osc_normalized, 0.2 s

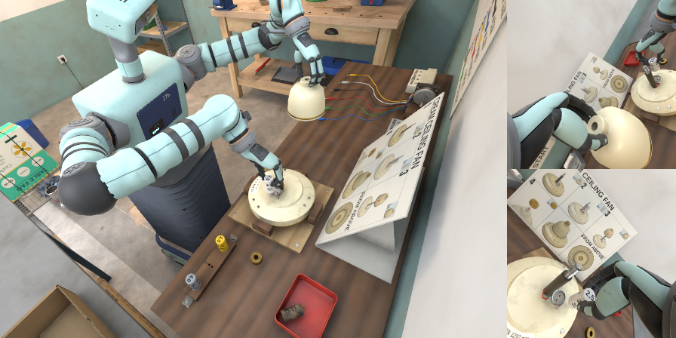R 561 -100 156, 0 0 -100, 99 -11 0, 17, tips 12 23 104, 20 52 106, 5 53 105. L 568 160 293, 0 0 -100, -88 48 0, 28, tips 13 -19 105, 18 -59 105, 4 -59 105. Base. Camera 770 -466 646, -39 57 -72, 89 45 -13

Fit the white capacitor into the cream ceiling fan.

[0.014, 0.081, -0.015, 0.000, 0.000, 0.000, 0.95, 0.000, 0.000, 0.000, 0.000, 0.000, 0.000, 0.000, 0.000, 0.000, -0.001, 0.002, 0.000, 0.000, 0.000, 0.000, 0.68, 0.000, 0.000, 0.000, 0.000, 0.000, 0.000, 0.000, 0.000, 0.000, 0.000, 0.000, 0.000]
